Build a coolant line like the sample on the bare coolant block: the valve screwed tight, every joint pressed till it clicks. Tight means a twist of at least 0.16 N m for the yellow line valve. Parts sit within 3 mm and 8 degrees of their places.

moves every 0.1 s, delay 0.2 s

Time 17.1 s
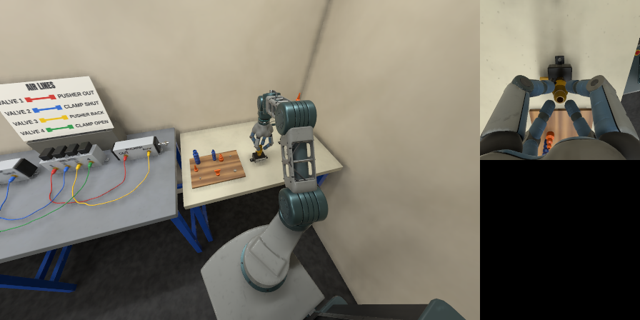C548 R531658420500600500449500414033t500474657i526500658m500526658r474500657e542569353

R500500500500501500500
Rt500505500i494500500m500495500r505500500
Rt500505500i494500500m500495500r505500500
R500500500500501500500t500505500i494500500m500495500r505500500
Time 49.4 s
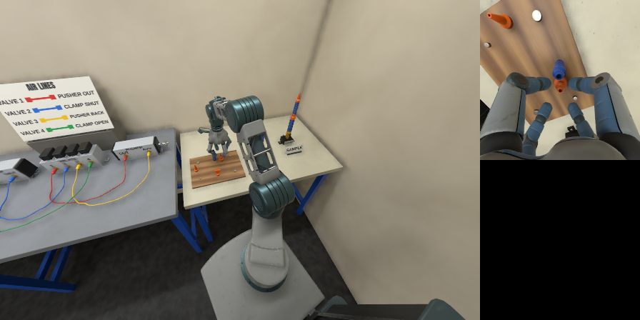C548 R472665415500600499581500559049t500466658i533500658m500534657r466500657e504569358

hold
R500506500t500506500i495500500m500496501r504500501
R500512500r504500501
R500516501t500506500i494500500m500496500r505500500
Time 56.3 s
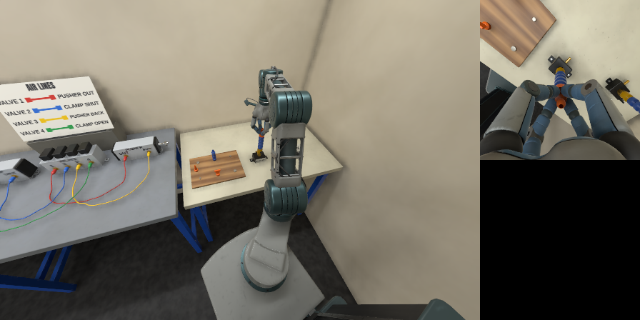C548 R530632420500600500597500525014t500486656i516500657m500519657r484500657e534559348

R499499500t500508496i488500494m500488494r512500494
Rt500499500i501500500m500501500r499500500
R500498500500499500500t500497500i503500500m500503500r497500500
R500490500501500500500t500495500i505500500m500504500r496500500
R499479500503502501500t500481500i517500499m500516499r484500499
R494466501507504501500t500476501i522500500m500522500r476500499
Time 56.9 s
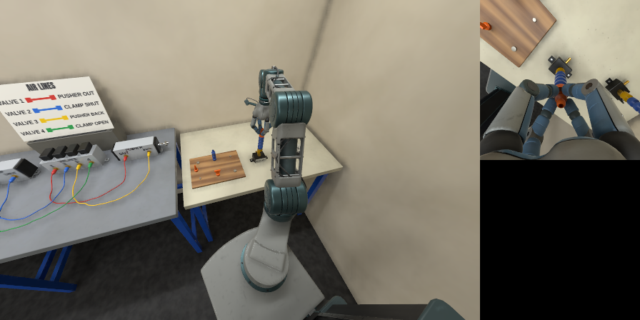C548 R530631420500600500597500525020t500483657i519500658m500522658r480500658e534559348

R488459503511506502500t500482500i517500500m500515500r482500499
R477469507513507504500t500492500m500506500r491500500
R469487512515508505500
R461506516515508506500e495496486
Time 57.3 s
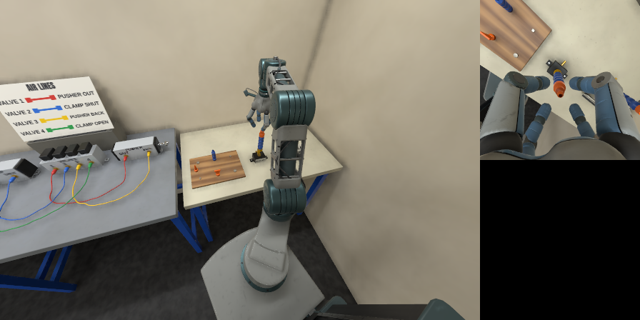C548 R526617422498599513598499518062t500460657i539500658m500541658r460500657e533555341

R457517515514508508500r501500500
R458525513514508509500
R456529509514507510500
R455530502514506511500
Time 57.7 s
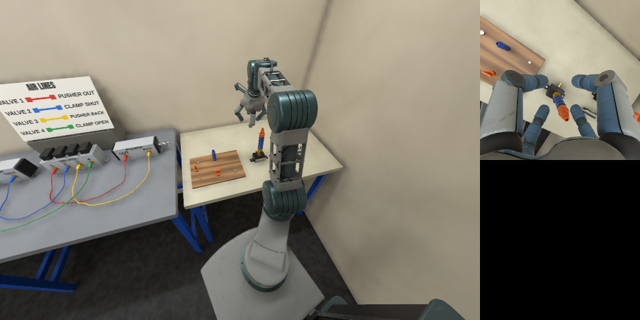C548 R509620429491594534600507507062t500460657i540500658m500541657r459500657e530554336

R458531496513506513500
R459531490512506514500
R459531484512505515500
R461531478511504515500
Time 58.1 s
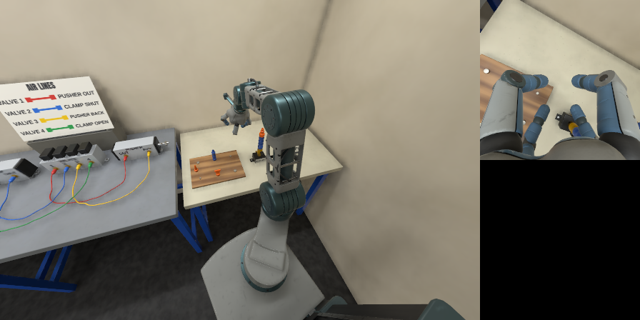C548 R490632430481583552597523499062t500460657i540500658m500541657r460500657e527553332

R463530474510504516500
R464530473509503516500
R467530475507503515500
R476526481505501512500
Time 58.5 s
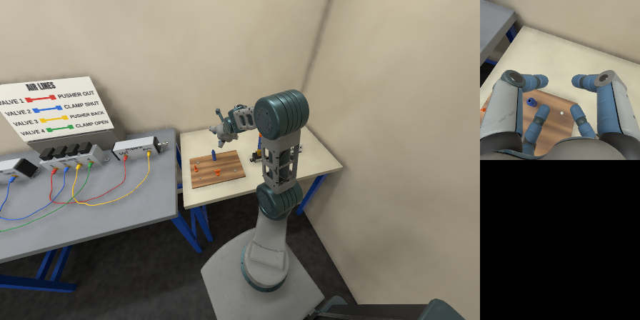C548 R473644421467568566589545498062t500460657i540500658m500541657r460500657e521553332

R485519488503500507500
R493510494502500503500
hold
R500500500500500500500
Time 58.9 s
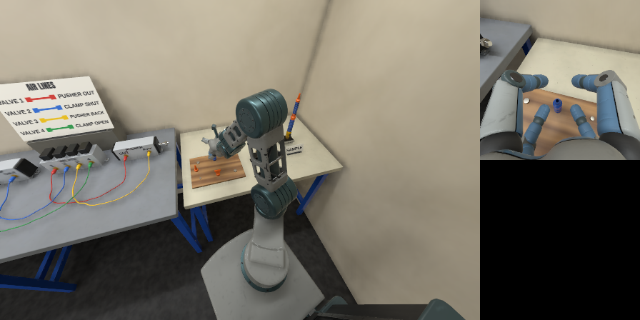C548 R463654414459558571582558500062t500460657i540500658m500541657r460500657e512555337

hold
R500501501t500506500i494500500m500494500r506500500
R500507501t500502499i496500499m500496499r504500499
R500514502t500512496i481500494m500481494r519500494
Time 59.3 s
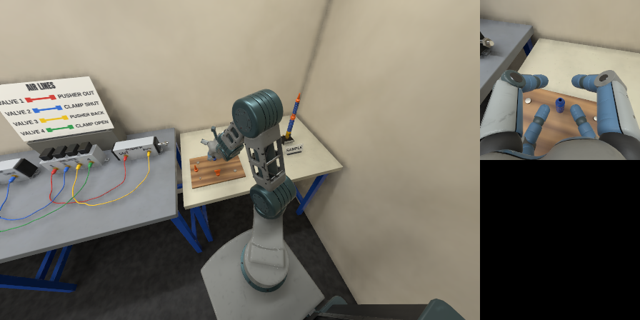C548 R463654414459558571582558500062t500460657i540500658m500540657r460500657e511555337

R499519502t500504500i495500500m500495500r504500500
R499521502r501500501
R500522502t500500502i502500503m500502503r498500503
R501521501i501500501m500501501r499500501
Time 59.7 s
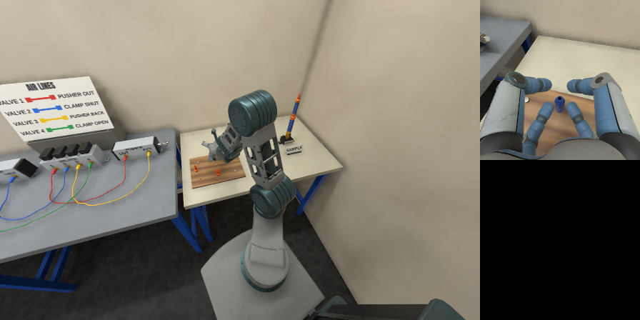C548 R463660414459558571582558500042t500468656i529500656m500529655r471500655e507559343

R500519500t500511496i483500493m500483493r517500494
R500516500t500502500i499500500m500499500r501500500
R500510500t500506498i489500496m500490496r510500496
Rt500496502i507500503m500507503r493500503
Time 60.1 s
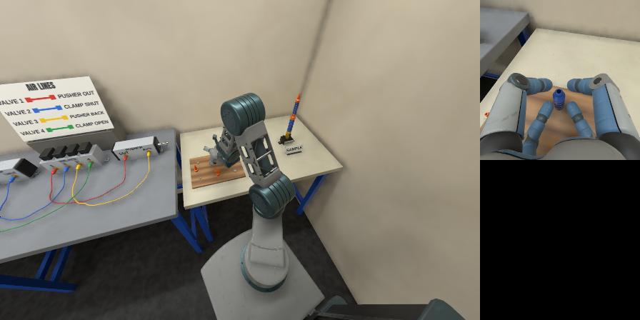C548 R463669415459558571582558500031t500474655i523500655m500524655r476500655e501564349

hold
Rt500496502i508500503r492500503
Ri503500501r497500501
Rt500504500i496500500m500497500r504500500
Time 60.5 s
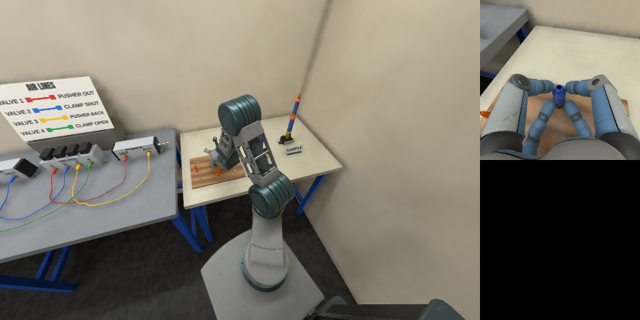C548 R463671415459558571582558500038t500471657i528500657m500528657r472500657e501565350

Rt500505500m500496500r505500500
Rt500505500i495500500r505500500
Rt500505500i495500500m500496500r505500500
Rt500505500i495500500m500496500r505500500
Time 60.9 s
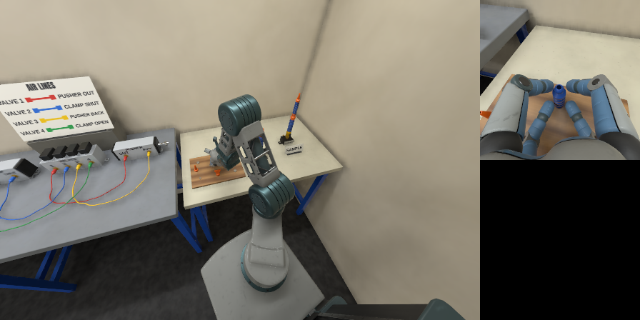C548 R463671415459558571582558500035t500473657i527500657m500527657r473500657e501565350

Rt500503500i498500500r505500500
Rt500500499i500500499m500499501r500500499
Rt500511494i484500492m500486493r515500492
Rt500521488i469500482m500472483r529500482
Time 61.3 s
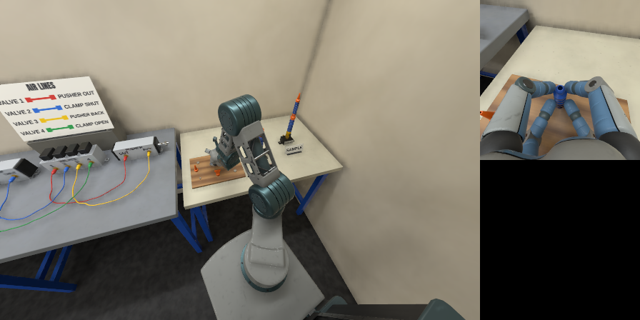C548 R463671415459558571582558500028t500477658i524500658m500523657r477500658e501565350

Rt500527484i460500473m500462473r539500473
R499500501499500500500t500525486i462500475m500464475r537500475
R499498501496500498500
R499495502494500497500i464500475
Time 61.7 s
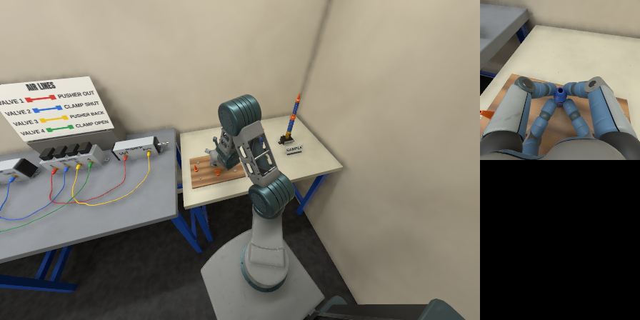C548 R463671415459558571582558500022t500480656i521500656m500521656r479500656e501565350

R500490501496500497500
R500485500498500499500
R500483499
R500483500
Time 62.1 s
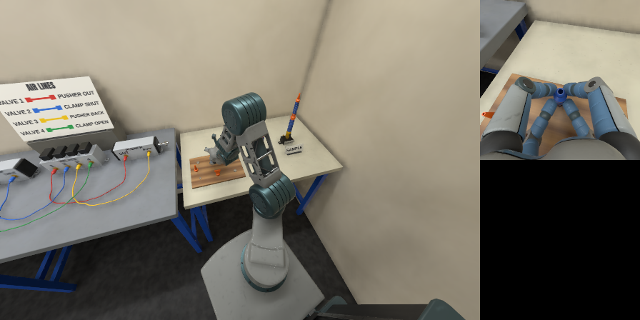C548 R463668415461564567584554496021t500480656i520500656m500520656r480500656e505560346

R500490500
hold
R500500501
hold
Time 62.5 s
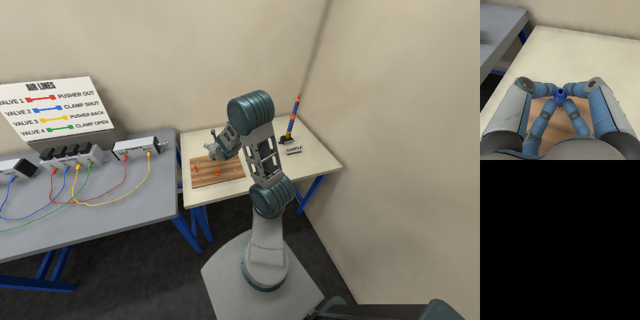C548 R463663415461564566584555496021t500480656i520500656m500520656r480500656e508558343

R500498500
R500490500500501500500
R501480500500502500500e513493484
R506467502500503499500
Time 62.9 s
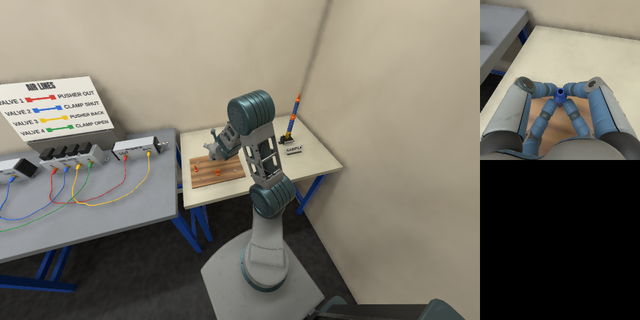C548 R463662415461564567584555496021t500480656i520500656m500521656r480500656e509557341

R514458506500504499500
R522456510499505500500
R530460513499506500500
R536465515499506499500t500523487m500464474
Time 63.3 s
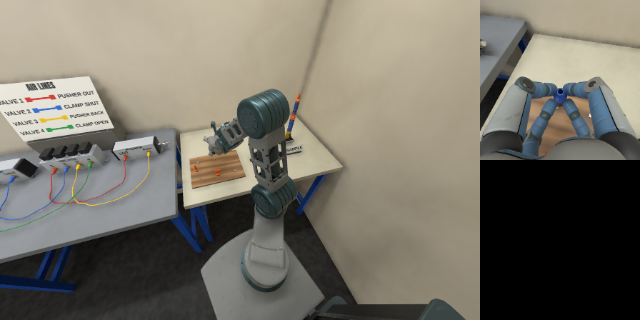C548 R466649416465564568584554493021t500480656i520500656m500520656r480500656e516553333

R539469516499506499500
R541472515500506499500
R543473512500506500500
R544473508499506500500
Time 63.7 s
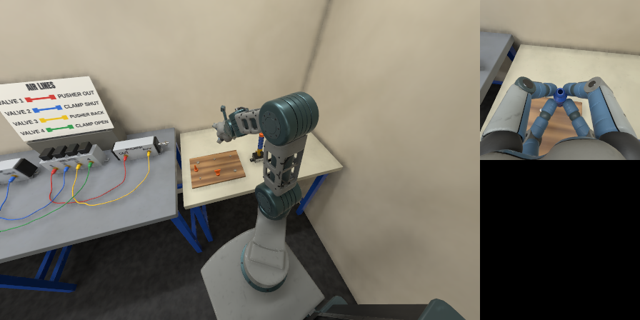C548 R483632423472566570583553484021t500480656i520500656m500520656r480500656e530551322

R544472504499506499500
R543473499500506499500
R542474496500506500500e518500479
R540476493499505500500e517500480
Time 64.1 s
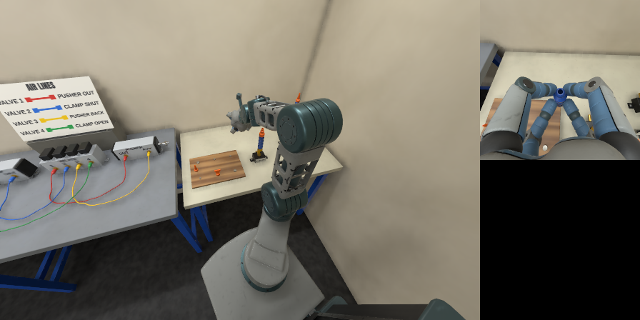C548 R499622426478566572582552477021t500480656i520500656m500520656r480500656e536550317

R538478492499505500500
R538481490499506499500
R539483489499506499500
R530492492499505500500
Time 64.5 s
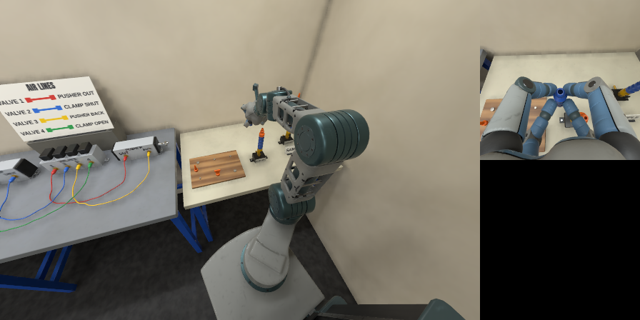C548 R517612423484567573580552470021t500480656i520500656m500520656r480500656e543551307

R518502496500504500500
R507505499
hold
hold
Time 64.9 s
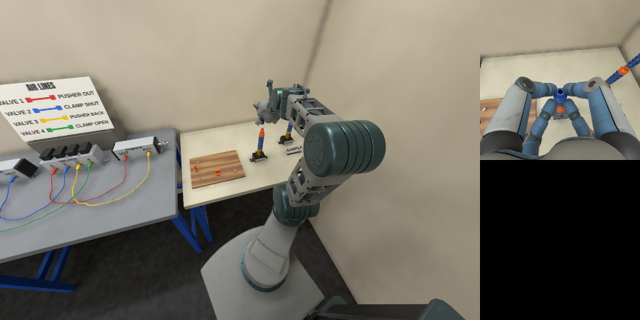C548 R530609420490567573577552463021t500480656i520500656m500520656r480500656e545551301

hold
hold
hold
R500507499499500500500
R500513499
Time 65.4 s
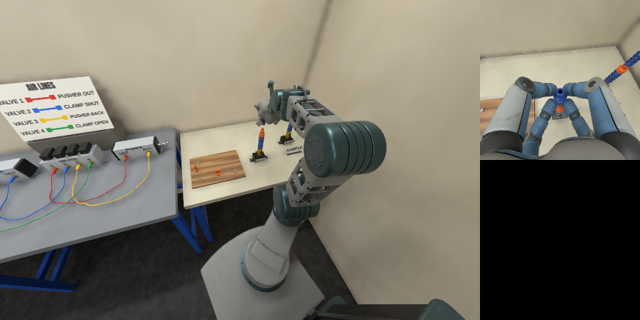C548 R531609420490567573577551463021t500480656i520500656m500520656r480500656e545551301

R500515500t500522488i464500476m499463473
R500514500
R500513499
R500511500
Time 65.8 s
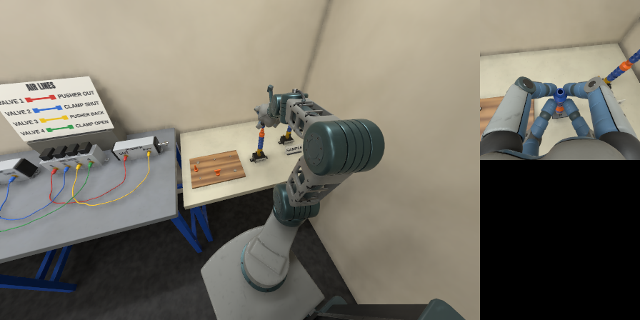C548 R531614419490568573577551463021t500480656i520500656m500520656r480500656e545551302

R500510500499500500500
R500510500
R500513500
R500516500498500500500
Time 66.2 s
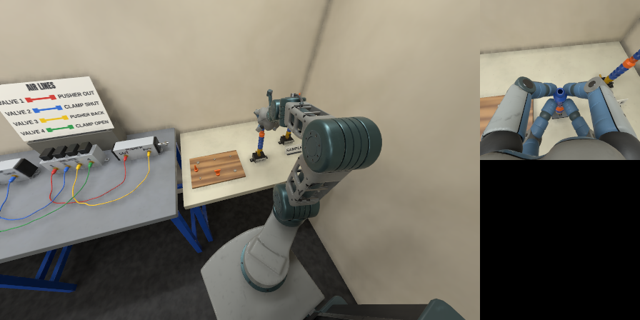C548 R531617420490568573577551463021t500480656i520500656m500520656r480500656e545551304

Rt500524486i464500475m500465476
hold
hold
R500510501
R500506501
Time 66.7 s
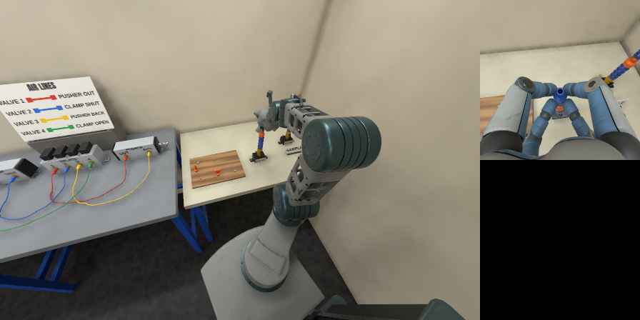C548 R531618420490567573577552463021t500480656i520500656m500520655r480500656e545551305

R500502500499500500500
R500498500
R500498500
hold
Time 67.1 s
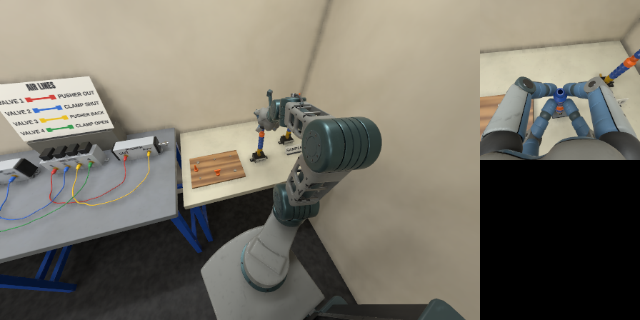C548 R531617419490568572577551463021t500480655i520500656m500520656r480500656e545551304

R500498500
hold
Rt500518490i472500483m500473483r528500483
Rt500506497i490500495m500490495r510500495
R500499500t500499500i501500500m500501500r499500500
R500500500501500499500t500497500i503500500m500503500r497500500
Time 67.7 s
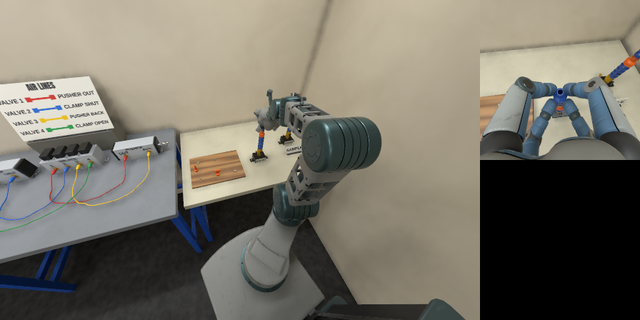C548 R531617419490569572577551462022t500480656i520500656m500521656r479500656e545551304

R500499500t500495500i504500500m500504500r496500500
R500489499499498499500t500493500i507500500m500507500r493500500
R500476499498497499500t500493501i507500501m500507501r492500501
R499461499497496498500m500505501r495500501e504500496
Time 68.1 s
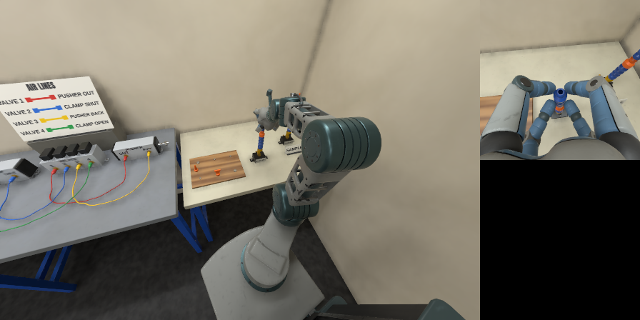C548 R531615419490569572579550463033t500474656i525500656m500526656r474500656e545551303

R495453499496494497500t500498501m500502501
R485459497493491495500
R473472494491488494500
R462495492491485493500
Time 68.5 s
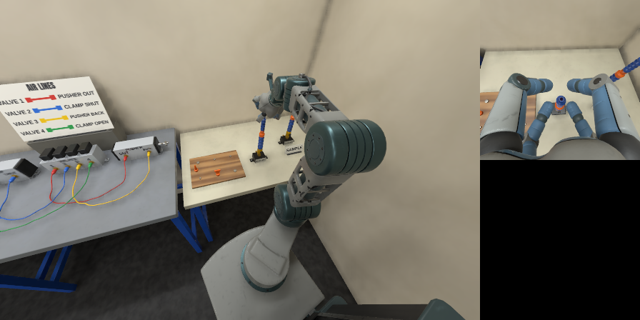C548 R528598418487573567584544468042t500470657i530500657m500530657r470500657e545551304

R458516490491485492500
R456529490491485492500
R456534490491486493500
R458536490491486494500
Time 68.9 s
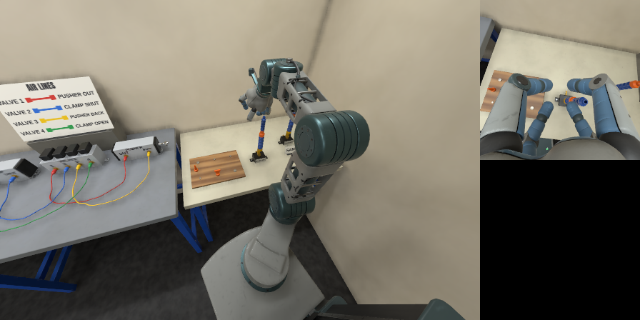C548 R511602414483583553594531482042t500470657i530500657m500530657r470500657e541550310

R457535489492486493500
R457535489492486493500
R457535489492486493500
R458535490493485493500
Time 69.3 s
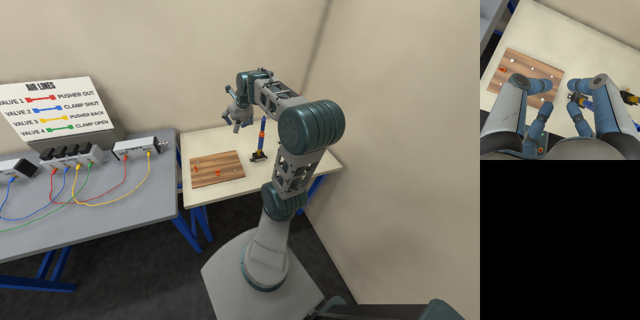C548 R492617409482591538598520499042t500470657i530500657m500530657r470500657e533550319

R457535490493485494500
R457535489493485494500
R458535490493486493500
R457535490493486493500e466512528
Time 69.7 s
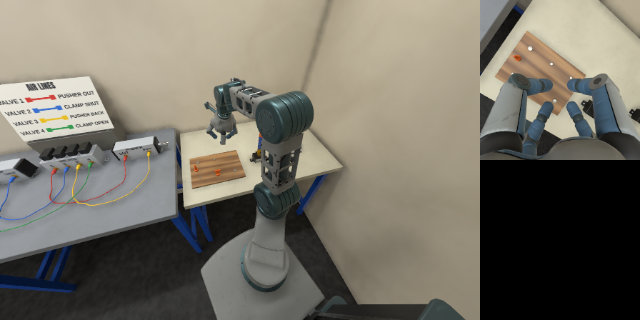C548 R476631405484595526598512517042t500470657i530500657m500530657r470500657e525551327

R457536489493485493500
R458535489493485494500
R457535489493485494500
R458536490493485494500
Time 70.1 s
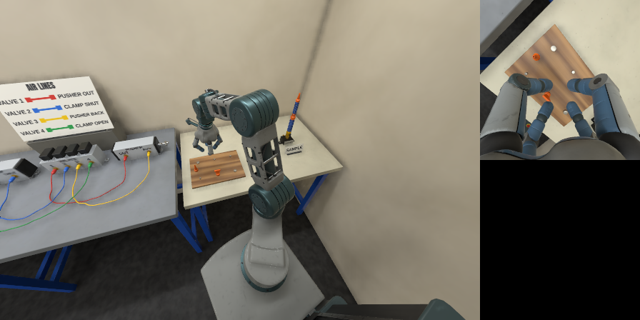C548 R456648399492599511592503540042t500470657i530500657m500530657r470500657e505558341

R462535491494487494500
R472529493496490496500
R482521495498494498500
R493510498
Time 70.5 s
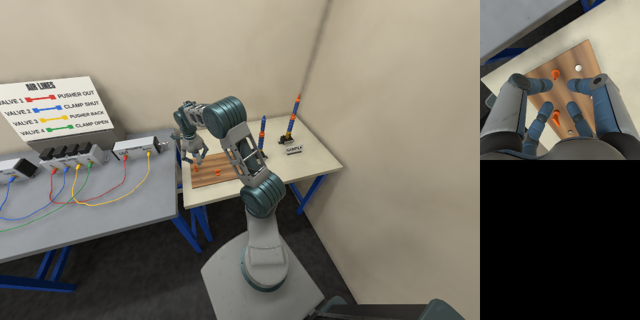C548 R440663395499600500583500556042t500470657i530500657m500530657r470500657e488567349

R498503500500499500500
hold
hold
R500507500t500504500i495500500m500496500r504500500
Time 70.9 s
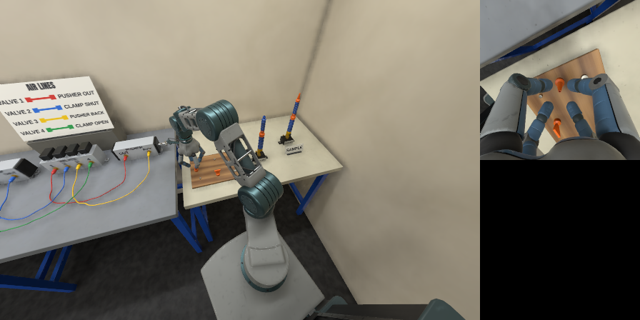C548 R438666395500600500581500559042t500470657i530500657m500530657r470500657e485569350

R501514500
R500519500t500504500i495500500m500496500r504500500
R500521500t500504500i495500500m500496500r504500500
R500520500t500504500i495500500m500496500r504500500
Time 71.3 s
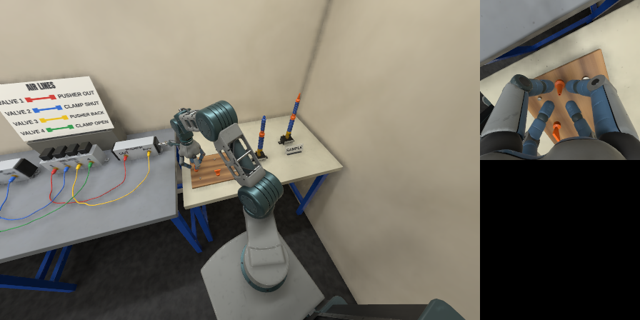C548 R438671395500600500581500559035t500474657i526500657m500527657r473500657e484570351

R500516500t500504500i495500500m500496500r504500500
R501509499t500504500i495500500m500495500r504500500
Rt500504500i495500500m500495500r504500500
R500500500t500504500i495500500m500495500r504500500
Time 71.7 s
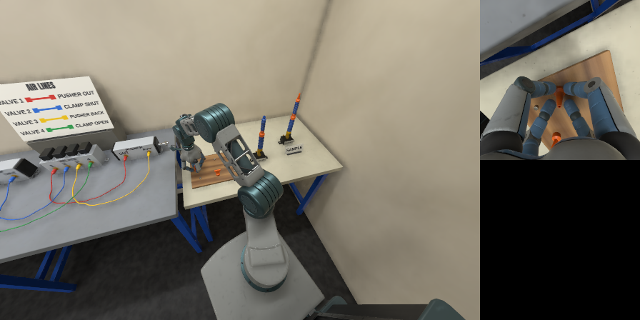C548 R438677395500600500581500559026t500478657i521500658m500523657r477500657e482573353

R500500501500499500500t500504500i495500500m500495500r505500500
Rt500504500i495500500m500495500r505500500
R500500500500499500500t500504500i495500500m500495500r505500500
Rt500505500i499500500m500495500r502500500
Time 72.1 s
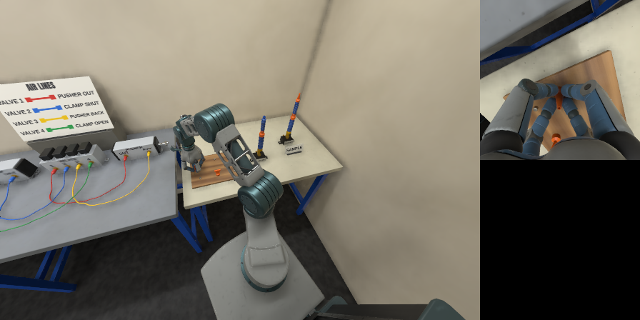C548 R438678395500600500581500559015t500483657i515500658m500517657r482500657e482573353

Rt500501499i497500498m500499499r502500499
R500500500500499500500t500511494i481500489m500483490r518500490
R500499500t500521486i466500476m500468477r533500477
R500493500t500527481i459500466m500460467r541500467
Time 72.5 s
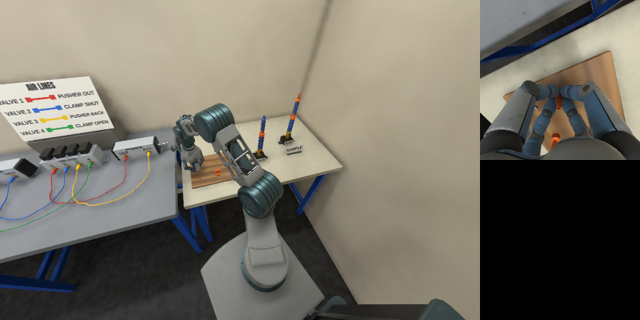C548 R438678395500600500580500560011t500485658i514500658m500515658r484500658e482573353

R500486500
R500482500i461500467
R500484500
R500490500
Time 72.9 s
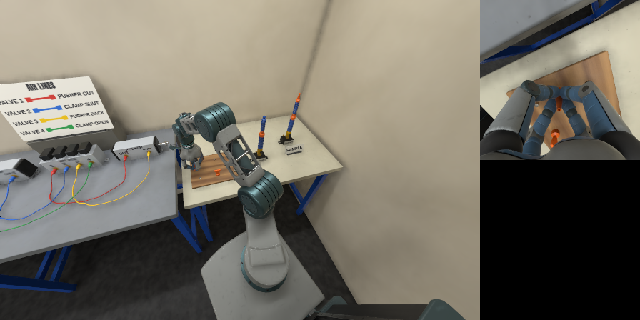C548 R438673395500600500580500560007t500487656i511500657m500513656r485500657e483571352

hold
hold
hold
R516486504500503500500
R533472509500506500500
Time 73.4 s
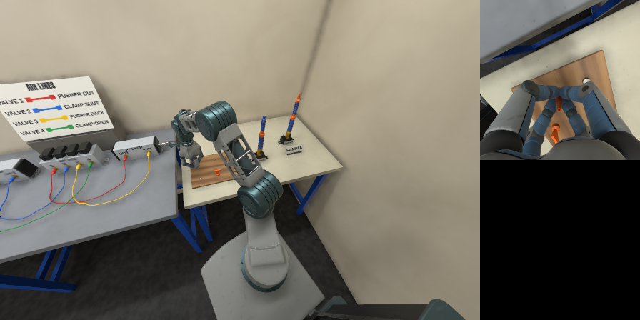C548 R438670395500600500580500560007t500487656i511500657m500513656r485500657e484570351

R542465512500508501500
R542466512500509500500
R541466512500509499500e533488494
R542465512499508499500e532490494
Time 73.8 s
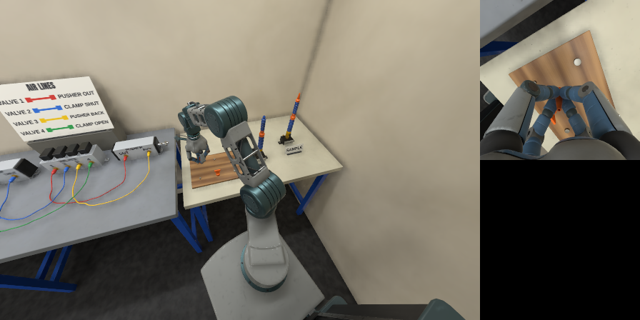C548 R449661398499600500584500554007t500487656i511500657m500513656r485500657e493564349

R543465512499508500500
R541466511499508500500
R541465512500509500500
R541465512500509499500
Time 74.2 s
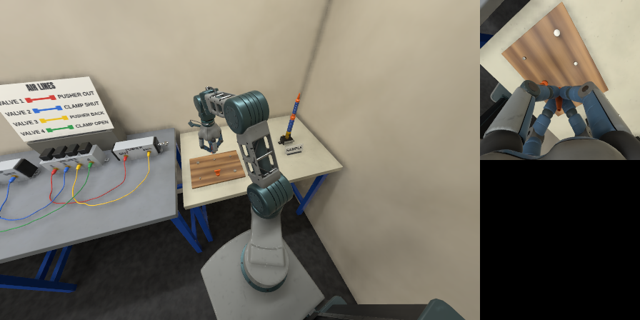C548 R470644403499600500591501542007t500487656i511500657m500513656r485500657e510558345

R541466511499508499500
R541466512499508499500
R542466513500509500500
R541466512500509500500
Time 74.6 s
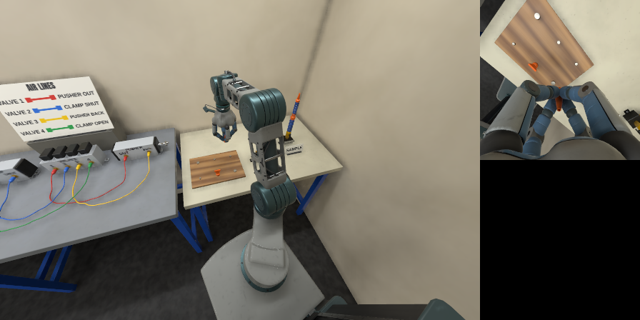C548 R488629408500600500595500530007t500487656i511500657m500513656r485500657e518556343

R541465511500508499500
R541465512500508499500
R541466512500508500500e505504511
R541467512499509500500
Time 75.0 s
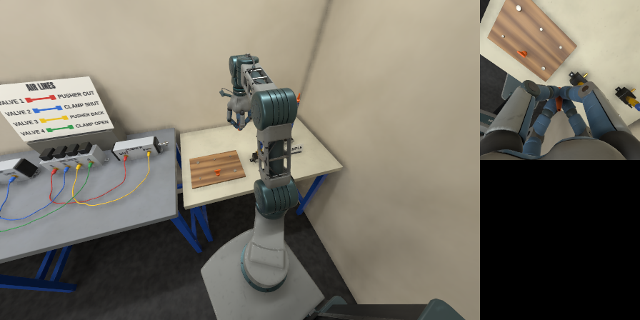C548 R505614413500600500598500518007t500487656i511500657m500513656r485500657e524556344

R540469512499509499500
R541474512500509499500
R532486509500508499500
R519498506500506499500t500525484i461500468m499461468r540500467
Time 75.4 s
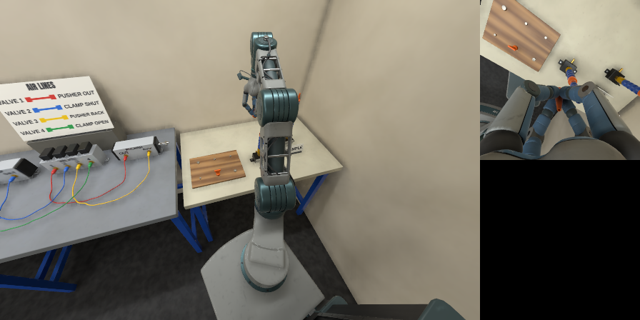C548 R523599418500600500600500505007t500487656i511500657m500513656r485500657e528560352

R508503504
R503502502500501500500
R500500500
hold
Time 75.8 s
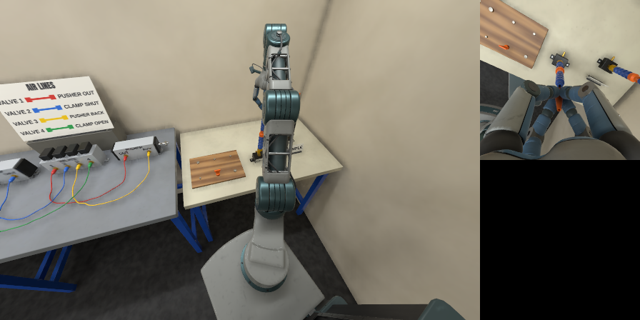C548 R531598421500600500600500498007t500487656i511500657m500512656r485500657e530562355

R499501500
R499507501
R499513500
R499515500
